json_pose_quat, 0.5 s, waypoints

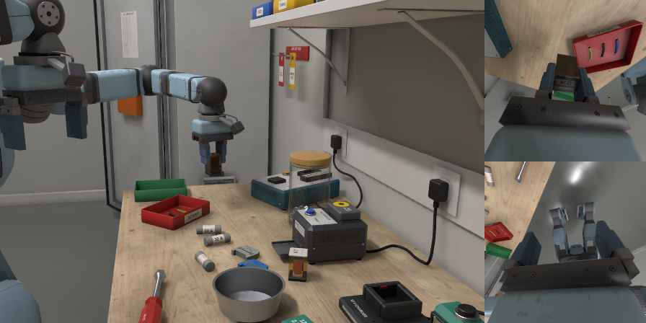R 511 8 299, 0 0 -100, 0 -100 0, 94. L 420 547 148, 0 1 -100, -45 -89 -1, 33. Camera 1132 -410 425, -53 82 -23, 84 55 0
{"right": {"position": [0.511, 0.008, 0.299], "rotation": [0.000, -1.000, 0.000, 0.000], "gripper": 0.094}, "left": {"position": [0.420, 0.547, 0.148], "rotation": [0.004, -0.973, 0.232, 0.000], "gripper": 0.033}}

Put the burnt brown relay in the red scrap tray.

{"right": {"position": [0.511, 0.009, 0.299]}, "left": {"position": [0.372, 0.468, 0.101], "rotation": [-0.002, -0.969, 0.247, 0.001], "gripper": 0.000}}
